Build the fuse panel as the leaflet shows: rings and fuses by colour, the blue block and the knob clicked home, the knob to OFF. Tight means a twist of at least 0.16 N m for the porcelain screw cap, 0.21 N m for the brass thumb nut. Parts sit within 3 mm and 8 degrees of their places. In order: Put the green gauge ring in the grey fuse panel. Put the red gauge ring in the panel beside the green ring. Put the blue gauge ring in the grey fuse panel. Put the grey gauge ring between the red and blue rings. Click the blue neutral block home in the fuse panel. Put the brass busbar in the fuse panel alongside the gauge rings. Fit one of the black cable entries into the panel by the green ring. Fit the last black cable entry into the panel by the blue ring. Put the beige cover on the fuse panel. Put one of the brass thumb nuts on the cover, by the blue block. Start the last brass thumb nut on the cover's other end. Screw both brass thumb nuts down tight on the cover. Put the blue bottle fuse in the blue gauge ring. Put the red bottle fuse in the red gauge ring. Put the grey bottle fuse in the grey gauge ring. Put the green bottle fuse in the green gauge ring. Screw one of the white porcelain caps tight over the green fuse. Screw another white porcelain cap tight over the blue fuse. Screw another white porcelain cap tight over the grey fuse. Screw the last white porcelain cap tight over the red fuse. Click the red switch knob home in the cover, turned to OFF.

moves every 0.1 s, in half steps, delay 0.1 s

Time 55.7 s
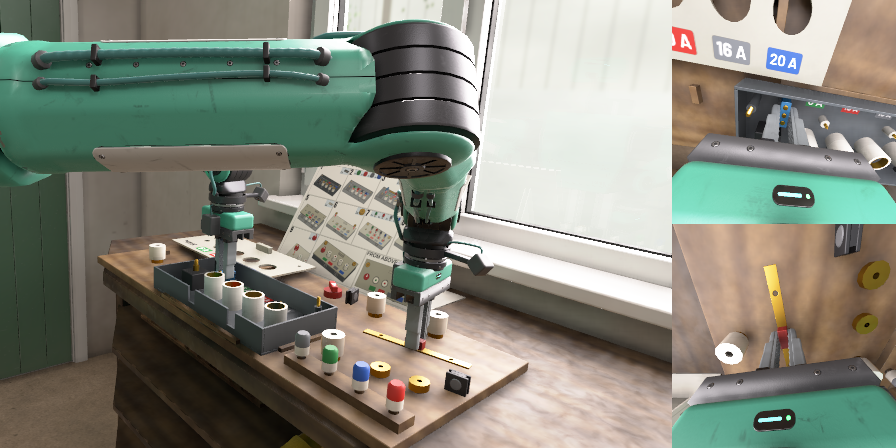C512 R533585430500600499443499418013e508496348 L448580486501600499570499429013e366502527

L493500495
L495498494
L496498493
L499498493
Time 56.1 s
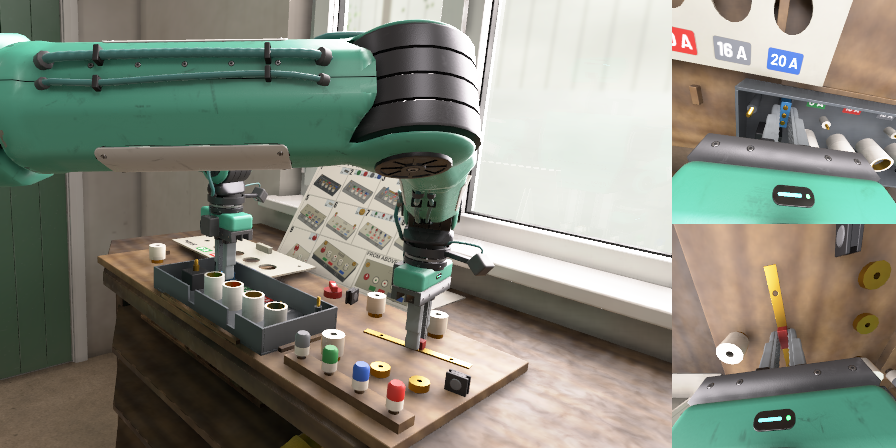C512 R533585430501600499443499418013e508495347 L448580486501600500570500429013e366502526

L500498494
L502498499
L501498502
L500498503
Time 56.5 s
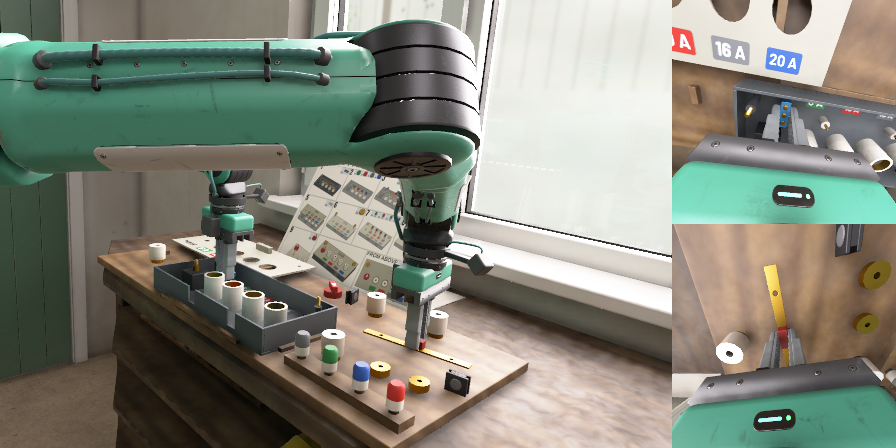C512 R533585430501600499443499418013e508496348 L448581486500600500570500429013e367502526

L495498504
L494498502
L496500498
L496502495
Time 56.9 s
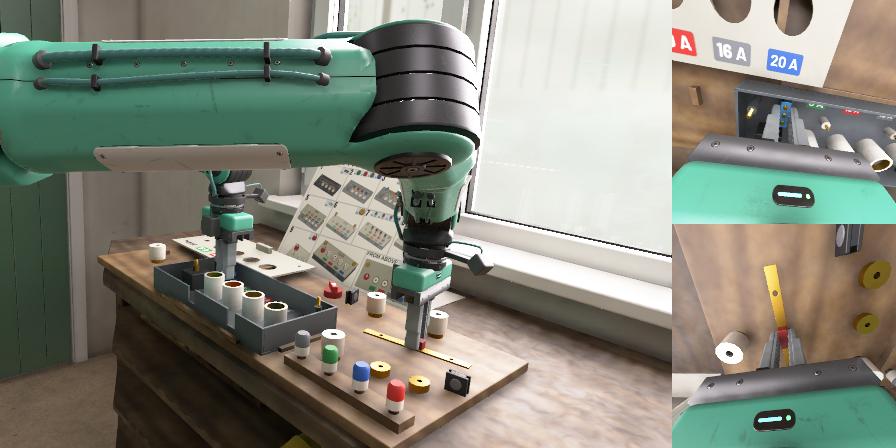C512 R533585430501600499443499418013e508495348 L448581486501600500570499429013e366502526

L497504497
L497504497
hold
hold
L497506500
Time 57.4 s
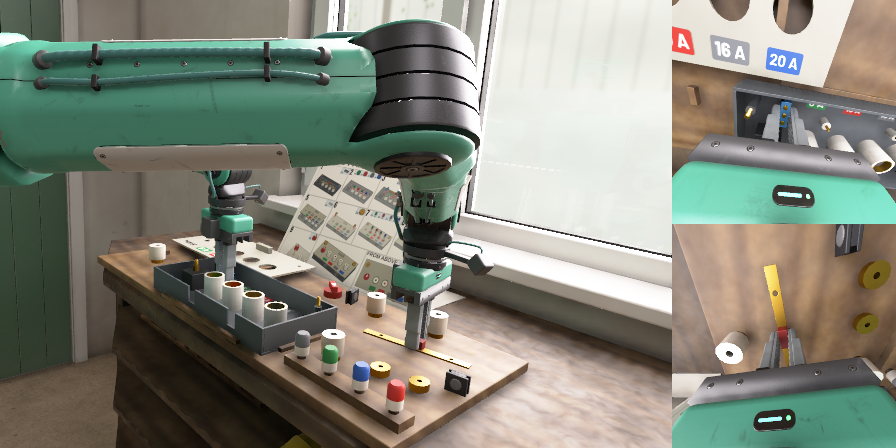C512 R533585430501600499443499418013e508495348 L448581486501600500570499429013e367503526

L497510500
L497514500
L499518498
L499520498
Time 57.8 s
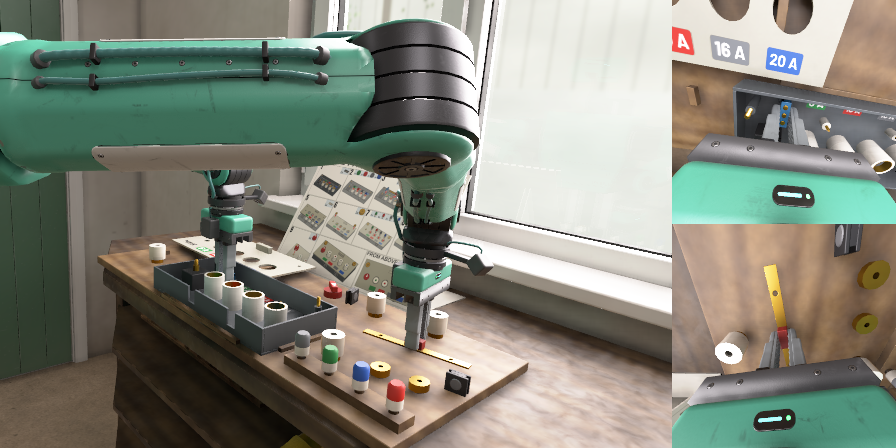C512 R533585430501600499443499418013e508496348 L448581486501600500570499429013e367503526

L497522500
hold
hold
L497514500
L497508500
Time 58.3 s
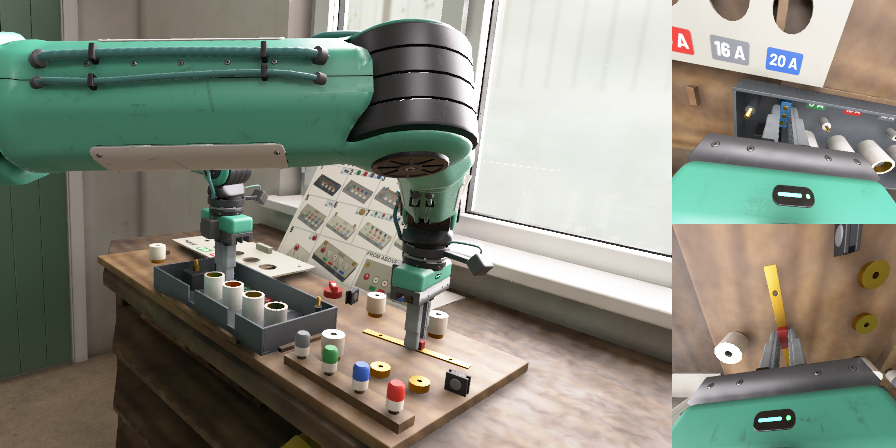C512 R533585430501600499443499418013e508496348 L448581486501600500570499429013e367503526

L497502500
L499496498
L499494498
L497494500
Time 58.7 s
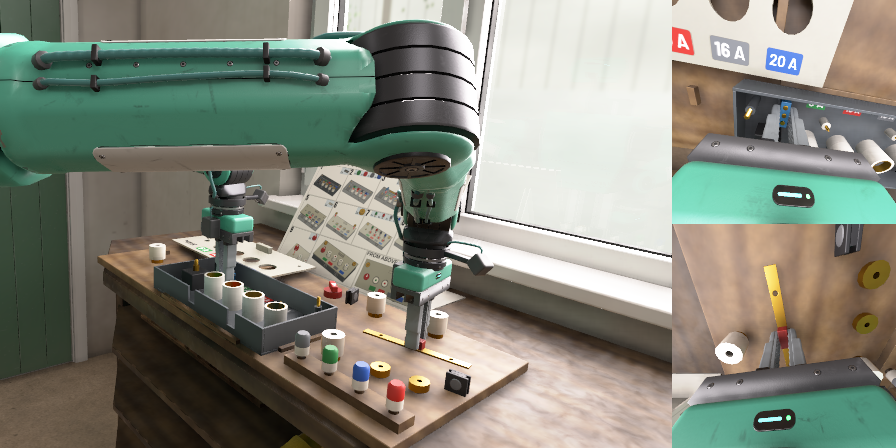C512 R533585430500600499443499418013e508496348 L448581486500600500570500429013e367503526

L497494500
hold
hold
hold
L499494498
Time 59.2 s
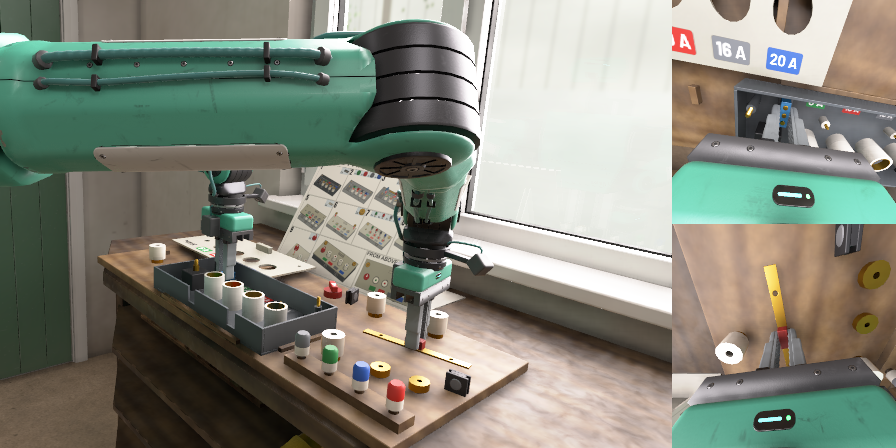C512 R533585430501600499443499418013e508495348 L448581486500600500570499429013e366503526

L499490498
L497486500
L497484500
L498484501
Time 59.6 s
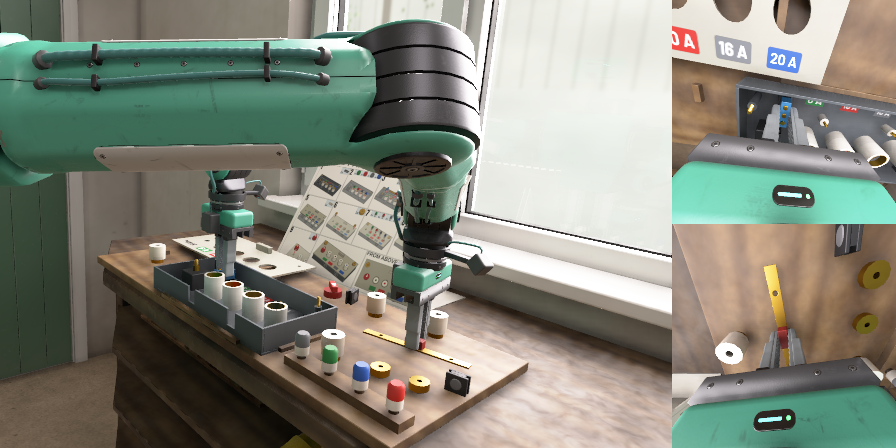C512 R533585430501600499443499418013e508495348 L448578485501600500570499429013e366501527

L498488501
L497494500
hold
hold
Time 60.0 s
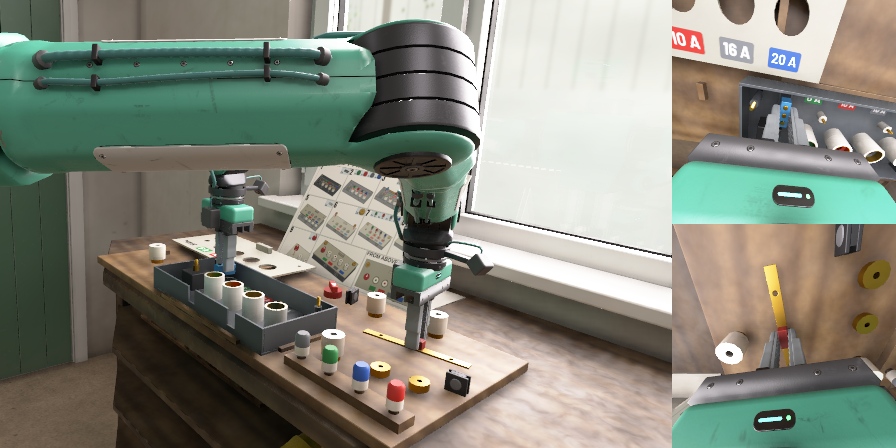C512 R533585430501600499443499418013e508495348 L448577486500600500570499429013e366501527

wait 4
L499504498503500495500
L500508500506502492500
L498510501508502493500
L498512501505500496500
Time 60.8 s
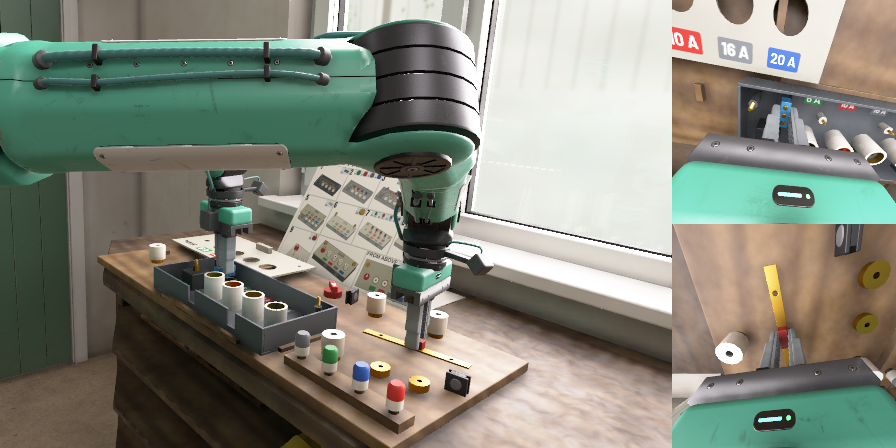C512 R533585430501600499443499418013e508495348 L448578485504600503569499428013e366501527

L499512498
L497512500e506504498
L497510500502500499500
L497508500
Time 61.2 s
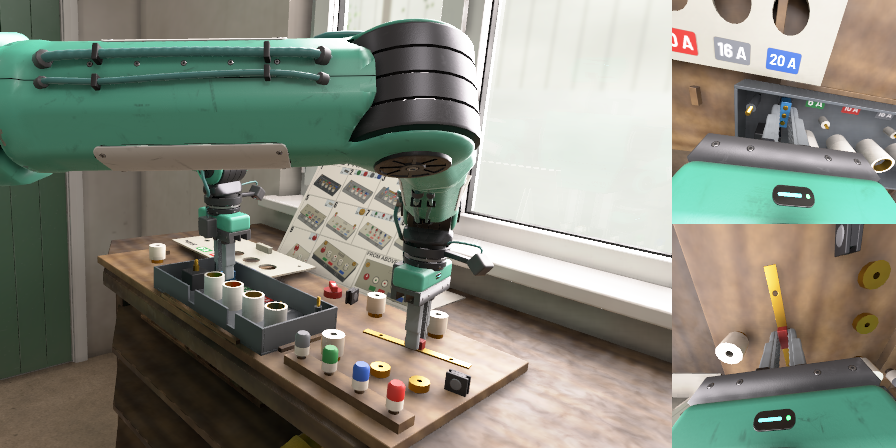C512 R533585430501600499443499418013e508495348 L448581486505600504570499428013e366501527

hold
hold
L498508501
L498514501
L497518500
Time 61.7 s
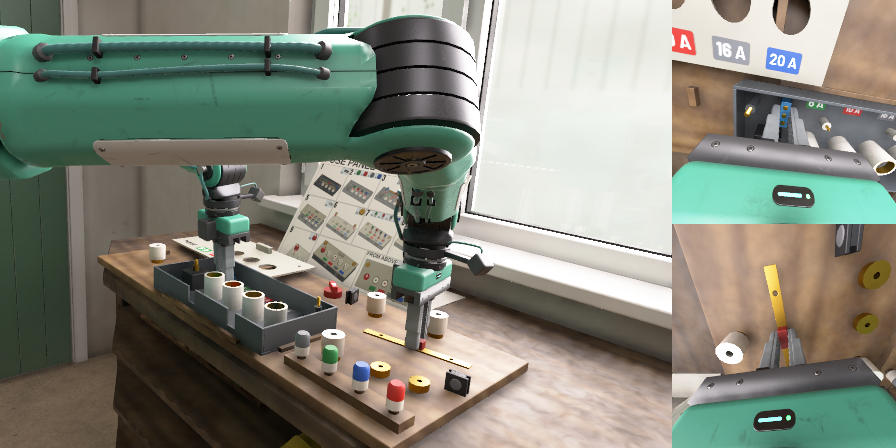C512 R533585430501600499443499418013e508495348 L448581486506600504570499428013e366502527

L497522500
L499522498
L499524498
hold
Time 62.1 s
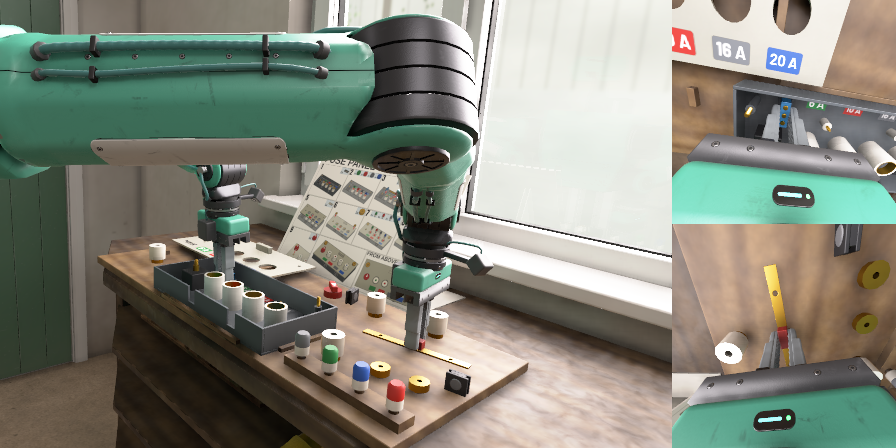C512 R533585430501600499443499418013e508495348 L448582486506600505570499428013e366502527

hold
L499518498
L499510498
L499504498
L499498498
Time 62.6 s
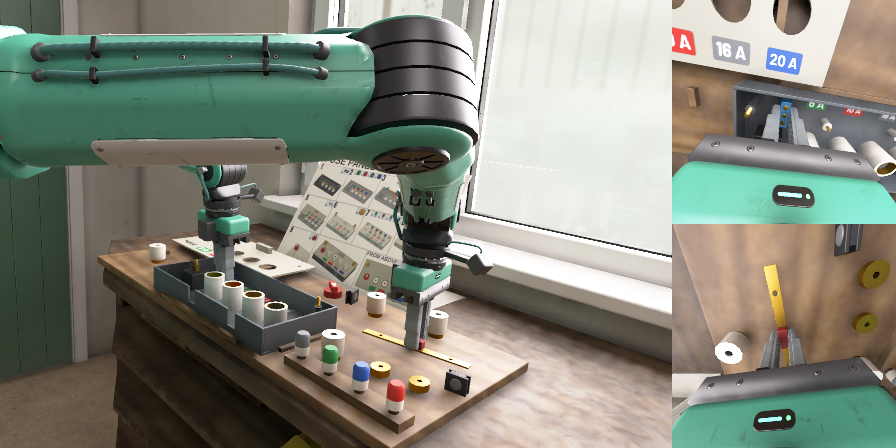C512 R533585430501600499443499418013e508495348 L448582486505600505570500428013e366502527

L499494498
L499492498
hold
hold
L499496498
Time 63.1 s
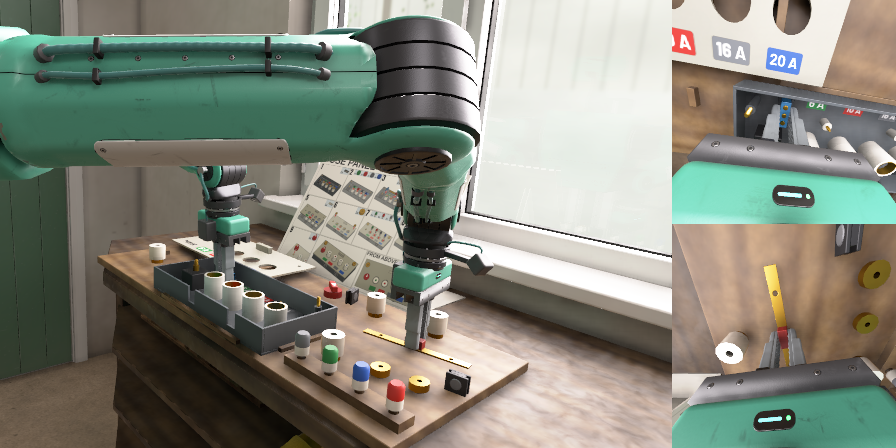C512 R533585430501600499443499418013e508495348 L448582486505600505570500428013e366502527

L499498498499500498510
hold
hold
hold
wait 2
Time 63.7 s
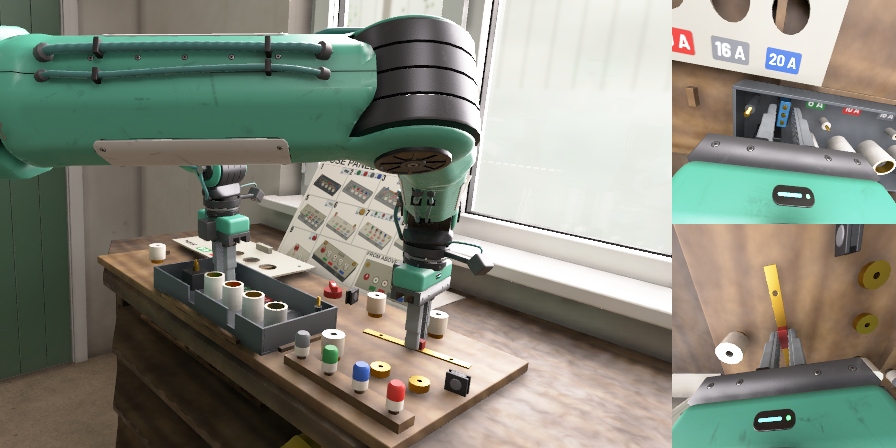C512 R533585430501600499443499418013e508495348 L448582485506600504570499428023e366502527

hold
R496486501 L498484501
R491468502 L498464504500498500500
R478436508502502499500 L498440510500492500500
R462414517 L500430521500482500500
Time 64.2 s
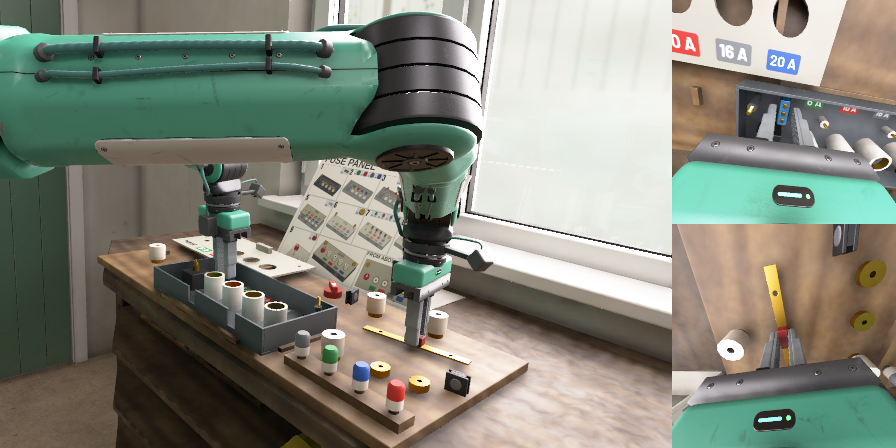C512 R532581431501600499443499418013e507492346 L448577486506600504571499429023e364498527

R438428527500504500500 L505450543497464500500
R421458534498506501500e496476530 L511480565494444500500
R404484545498508501500e495478544 L514498590494424500500
R393494550500510500500 L517500609494408500500
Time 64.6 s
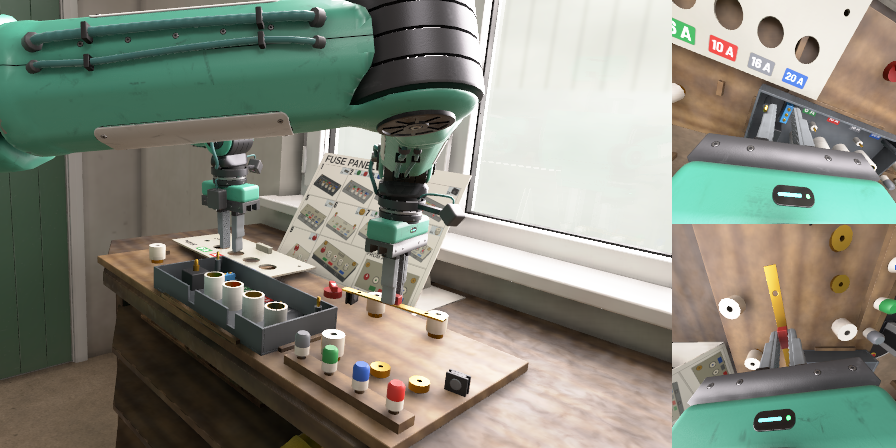C512 R519568437501600499439500420013e506485350 L450568497504600503590497456023e361496529

R383500551500510500500 L518500619494400500500e503506500
R380498553500510500500 L519498621496398501500
R381498552500510500500 L519498611497404500500
R387500550500510503500e484492577 L517500596497416500500
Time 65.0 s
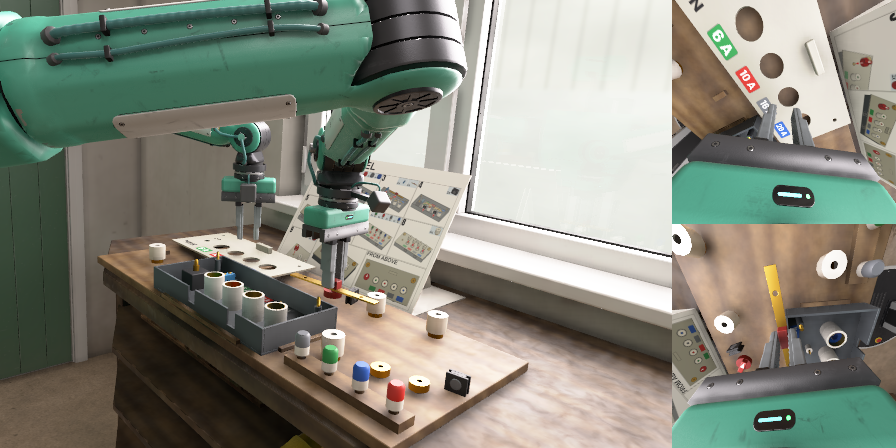C512 R494568449502600499433500425013e504483364 L455568523502600500596498529023e362498528

R400502544500508503500e482492574 L511508575498436501500
R415504536500506500500 L509516550500456500500
R436518526500506500500 L505522527503474500500
R455532518 L502518511503488500500
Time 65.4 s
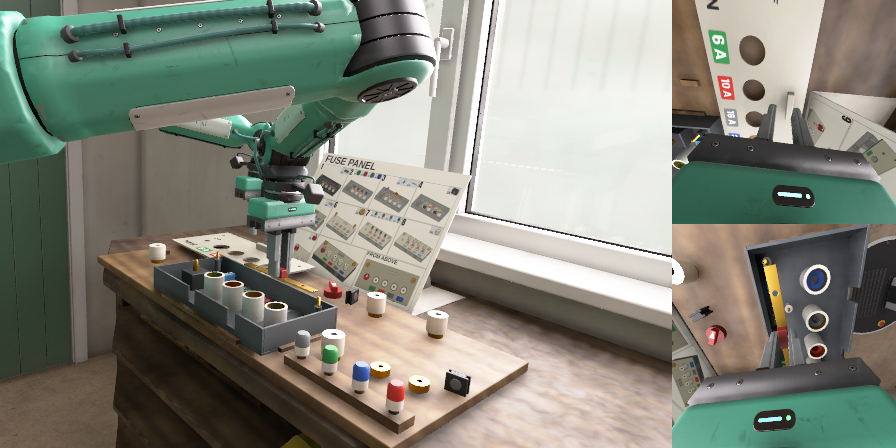C512 R474570458501600498429500430013e501481378 L458571538501600499574500567023e365501527

R474532509 L501510502
R489522502 L499502498500500500500
R496510498
hold
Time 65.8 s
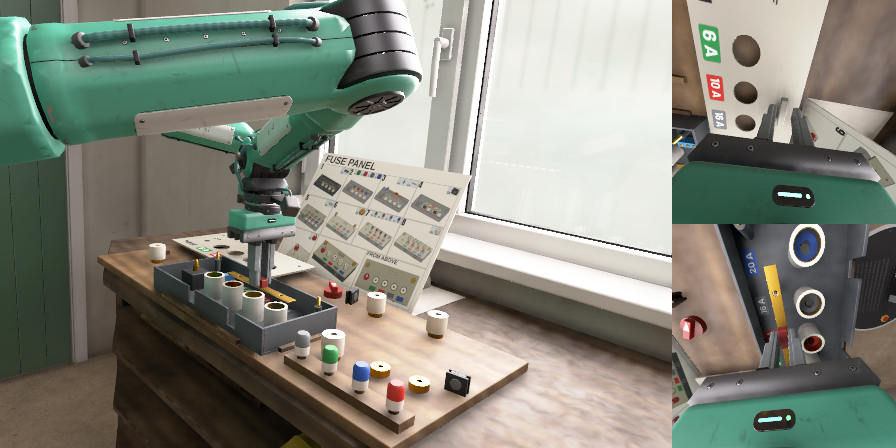C512 R469576460501600498428499430013e500484382 L458573539501600499572500570023e366502527

hold
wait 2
R500498497 L500498497
hold
L500498497
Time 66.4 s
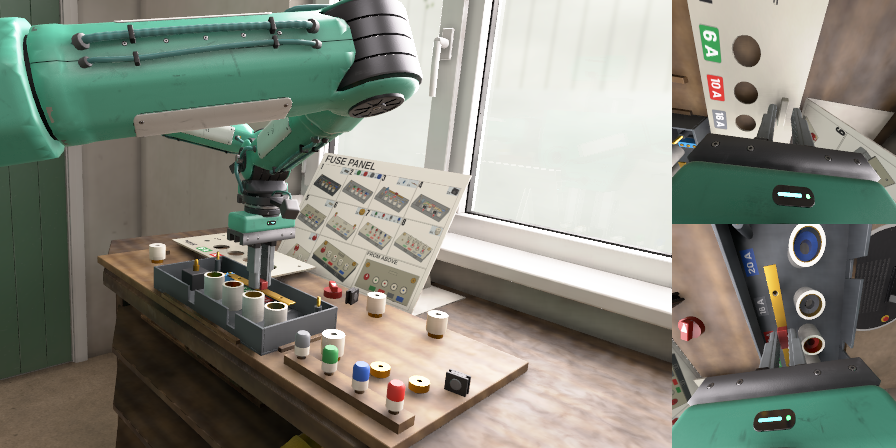C512 R469576460501600499428500430013e500484381 L458573539501600499572500570023e366502527

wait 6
R500498500502502499500
R500500500
R500502500501502502500
R500504500
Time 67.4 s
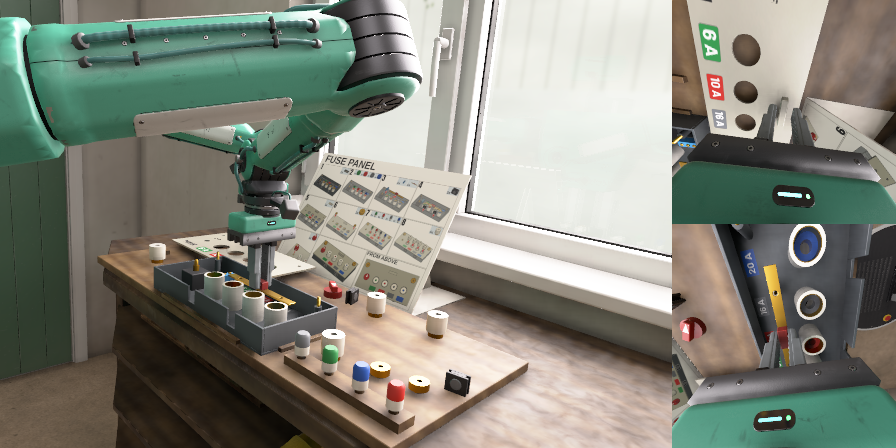C512 R469576461501600499428500431013e500485381 L458573539501600499572500570023e366502527

R500506500
R499510498
R499510498
R499510498
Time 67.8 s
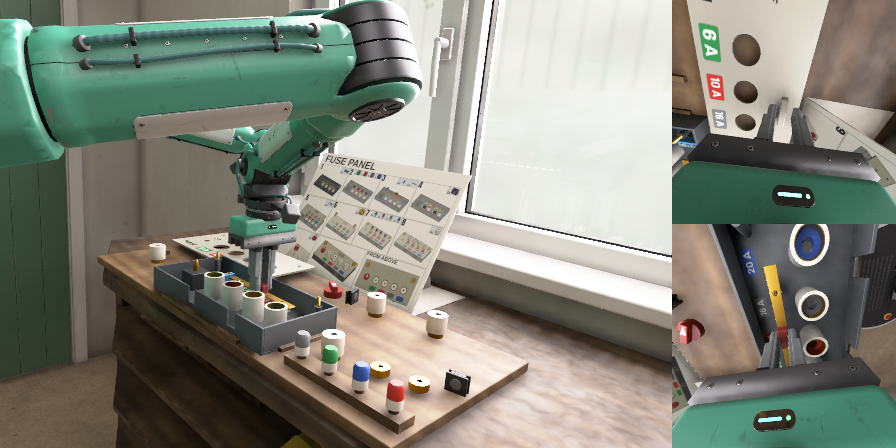C512 R469578461500600499427500431013e500486382 L458573539501600499572500570023e366502527

R499508498
R499506498
hold
hold
